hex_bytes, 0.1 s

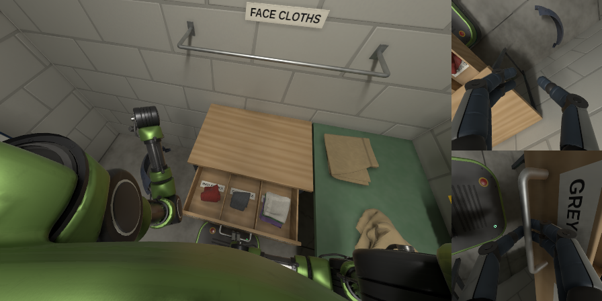R 43 938 26, 4 82 57, 20 -56 80, 2, tips 0 -9 146, 12 11 147, -12 9 147. L -341 636 469, -10 99 14, -59 -17 79, 34, tips 0 26 146, 12 -25 147, -12 -25 147. Base. Head 14 60. Camera 1638, 0 87 50, 100 0 0

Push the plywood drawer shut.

800800800800800800FFF8008137F48008127F780080E7F4800800800800800800BAD800800800800800800800800800800800800800800
